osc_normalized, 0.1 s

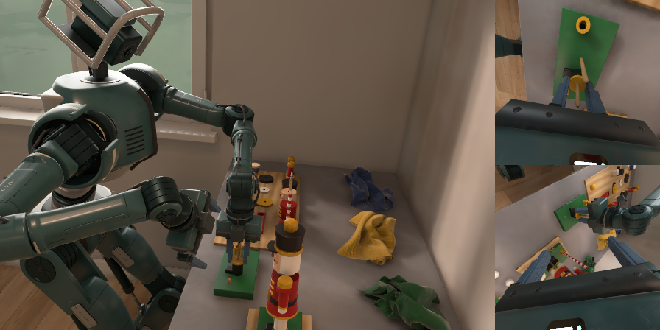R 356 -284 978, 26 63 -73, 10 73 67, 110. L 403 -105 801, 0 0 -100, 100 -1 0, 30. Base. Camera 500 -1062 1501, -8 91 -41, 99 11 5

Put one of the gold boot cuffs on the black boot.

[0.000, 0.000, 0.000, 0.000, 0.000, 0.000, -1.00, 0.000, 0.000, 0.000, 0.000, 0.000, 0.000, 0.24, 0.000, 0.000, 0.000]
